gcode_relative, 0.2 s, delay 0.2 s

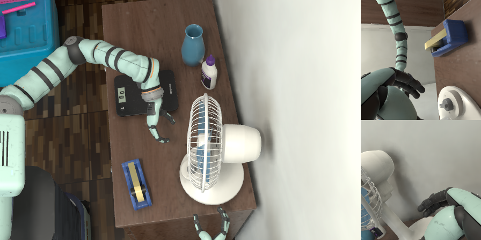R 718 -124 121, -14 99 -8, 99 14 0, 58, tips 13 4 105, 18 75 106, 3 75 105. L 636 140 147, 57 -31 -76, 47 88 0, 49, tips 12 -9 104, 18 -71 105, 4 -70 105. Camera 610 -364 1272, 5 43 -90, 99 -13 0

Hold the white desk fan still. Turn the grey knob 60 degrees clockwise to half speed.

M2
